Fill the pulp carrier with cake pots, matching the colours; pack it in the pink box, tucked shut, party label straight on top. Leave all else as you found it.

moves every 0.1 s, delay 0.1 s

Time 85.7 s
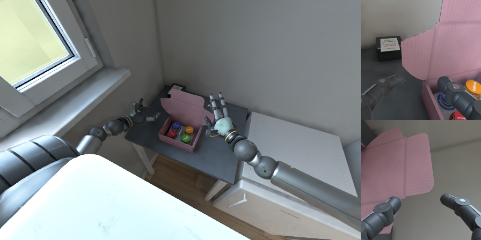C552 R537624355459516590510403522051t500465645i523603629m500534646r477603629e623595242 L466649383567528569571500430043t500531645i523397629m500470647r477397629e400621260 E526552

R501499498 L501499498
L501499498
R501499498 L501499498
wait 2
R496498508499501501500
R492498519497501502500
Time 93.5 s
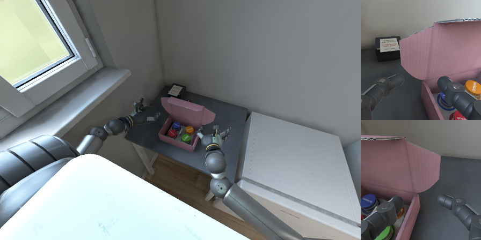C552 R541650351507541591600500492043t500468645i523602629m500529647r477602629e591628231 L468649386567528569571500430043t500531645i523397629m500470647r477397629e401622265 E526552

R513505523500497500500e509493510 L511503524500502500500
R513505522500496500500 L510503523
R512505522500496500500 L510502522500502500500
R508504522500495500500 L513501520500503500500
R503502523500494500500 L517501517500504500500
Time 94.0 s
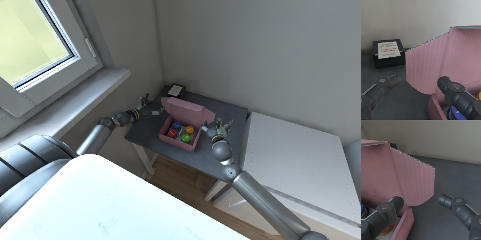C552 R547653364501541591600500499043t500468645i523602629m500529647r477602629e593625236 L474651399570528566569500427043t500531645i523397629m500470647r477397629e405623279 E526552

R496500520500495500500e498494517 L520501510500504500500
R489500515e493496517 L520499503
R490498508501504500500 L514499497500495501500
R492498500501510500500 L507498493501489501500
R495498495500514500500 L502498492501485500500
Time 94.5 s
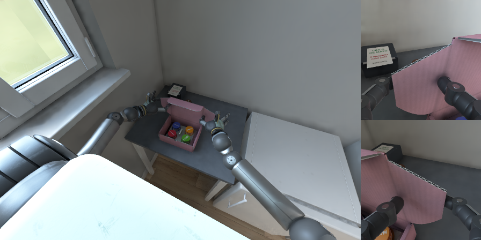C552 R544654372500540591600500500044t500468645i523602629m500530647r477602629e587624242 L482652402569528566569500428044t500531645i523397629m500470647r477397629e411626279 E526552

R496499495500515500500 L501499492500483500500
R496500495500516500500 L501499493500482500500e522514473
R496500495500516500500m500498499 L502499493500482500500
R496500495500516500500e468498519 L502500493501482500500m500501500
R496500495500516500500e467495520 L502500493501482500500
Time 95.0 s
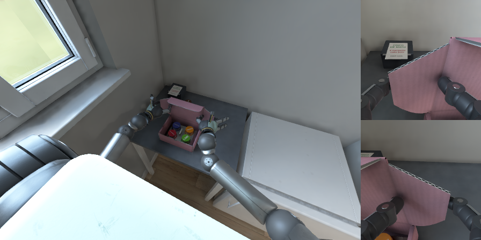C552 R542654371525540588596500473045t500468645i523602629m500531647r477602629e573626250 L482651399546528584588500452045t500532645i523397629m500469647r477397629e423633265 E526552

R495500495500516500500m500497499 L502500493500482500500m500502500
R495499496500515500500 L502500493500483500500m500502499
R497499497499510500500 L502500495500488500500
Lm500502499
Rm500497500
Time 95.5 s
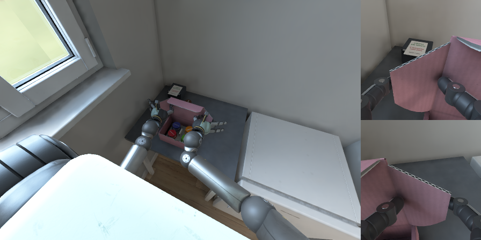C552 R541654370544541580588500452045t500468645i523602629m500531646r477602629e559623257 L483652397523528593597500476044t500531645i523397629m500470647r477397629e437636258 E526552

Rm500497500 Lm500502500
R500499498t500502500m500499500 L501499498t500498500m500501500
R495499495t500505500m500501500 L502499494500500500500t500495500m500500501
R490499491501500500500 L503499488500501500500
R487499490501498500500t500505500 L504499485500503500500t500495500m500501500
R485498491500497500500t500505500m500499500 L506498484501505500500t500495500m500502499
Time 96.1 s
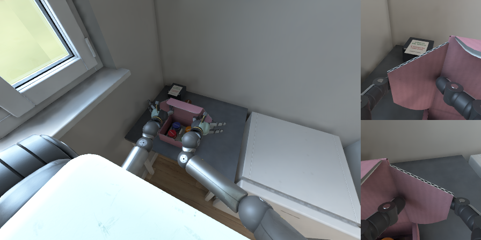C552 R538654367544540580588500452046t500472645i523602629m500536647r477602629e558624255 L483652394524528593597500475044t500528645i523397629m500466648r477397629e436636254 E526552

R486498492500496500500t500505500m500499500 L507497485501506500500t500495500m500502499
R486498494500495500500t500505500m500499500 L507497487500506500500t500495500m500502499
R488499495500495500500t500505500m500499499e506501498 L506498489500507500500t500495500m500501499
R490499496500495500500t500505500m500499499 L506499491500508500500t500495500
R493499497500495500500t500505500m500500499 L505499493500507500500t500495500m500501500
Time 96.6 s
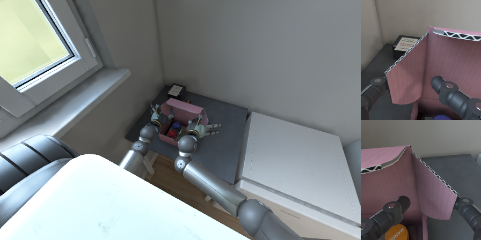C552 R531654365537541584592500460043t500478645i523602629m500539647r477602629e559625254 L486651388535527590593500464040t500521645i523397629m500463647r477397629e429634252 E526552

R494499498500495500500t500505500 L504499494500507500500t500495500m500501500
R495499498501496500500t500505500m500499500 L503499494500506500500t500495500m500501500
R496499498501496500500t500505500m500499500 L503499495500505500500t500495500m500500499
Rt500505500m500499500 Lt500495500
Rt500505500m500499500 Lt500495500m500500499
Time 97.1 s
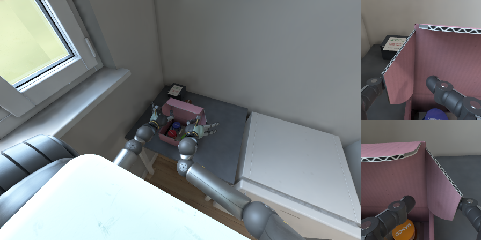C552 R528654365530540586595500467042t500485645i523602629m500545646r477602629e562626252 L488652386544528585589500454039t500515645i523397629m500458647r477397629e424633253 E526552

Rt500505500m500499500 L501499499500501500500t500495500
Rt500505500m500499500 Lt500495500m500501500
Rt500505500m500499500 Lt500495500m500501500
Rt500505500m500499500 Lt500497500
Rt500502499i500500501m500495500r500500501 Lt500497498i500502502m500509500r500502502
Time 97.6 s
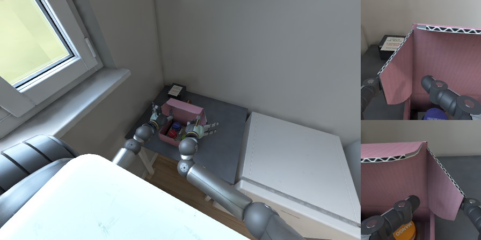C552 R528654365530540587595500467038t500491645i523602629m500547646r477602629e562626252 L488652386545528585589499454036t500508645i523397629m500455646r477397629e423633254 E526552

Rt500505497i500497503m500486500r500497503 Lt500493496i500506505m500518499r500506505
Rt500508495i500494505m500478498r500494505 Lt500491494m500524497
Rt500509495i500494505m500478498r500494505 Li500506505m500520497r500506505
Rt500510496i500494505m500480497r500494505 Lt500491497i500506505m500518497r500506505
Rt500509497i500494505m500484497r500494505 Lt500492498i500506505m500513497r500506505
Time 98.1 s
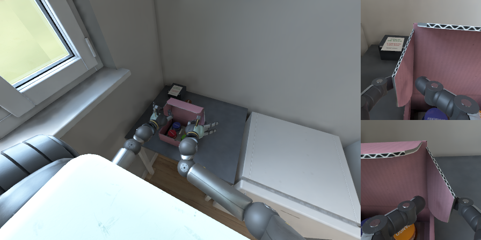C552 R528654365530540587595500467015t500499641i523597633m500532646r477597633e562626252 L488652386545528585589500454011t500500640i523403634m500472645r477403634e423633254 E526552

Rt500509498i500493505m500486497r500493505 Lt500493500i500507505m500512498r500507505
Rt500507499i500493505m500488497r500493505 Lt500493500i500506504m500510498
Ri500493504m500490498r500493504 Lm500510498
R499499499500499500500i500493504m500489498r500493504 L501499497t500496499i500504502m500512497r500504502
R494501499500497500500 L504501494501503500500i500504502m500514496r500505503
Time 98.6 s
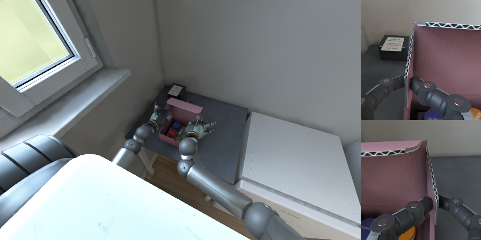C552 R528654365530540587595500468000t500507640i523588640m500524644r477588640e563626252 L488652386545528585589500454000t500493640i523412640m500477645r477411640e423633253 E526552

R490504497500495500500i500494503m500488497r500494503 L507504490501506500500i500504502r500505503
R490507493500493500500i500495503r500495503 L504507488500507500500i500505502r500505503
R493509490500491500500i500495502r500495502 L501509487499508500500i500505502
R495511489500491501500 L498510487499509500500i500505502
R496513489500491501500e520503488 L497512487500509500500t500495497i500504502
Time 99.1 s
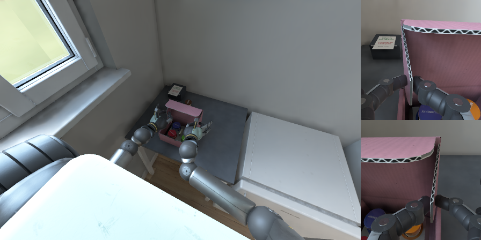C552 R524656363520540589598500478000t500506641i523580644m500524645r477580644e568628248 L489654381554527580583500444000t500495641i523419643m500477645r477417643e417630254 E526552

R496515488499491500500t500505497i500498501r500498501 L496514488500509500500
R498516487499491500500 L495515488499509500500t500494496m500513496
R498516488500491500500 L495516489499509500500
R499517488500492500500 L495516490499508500500
R499517490500493501500 L496516491499508500500
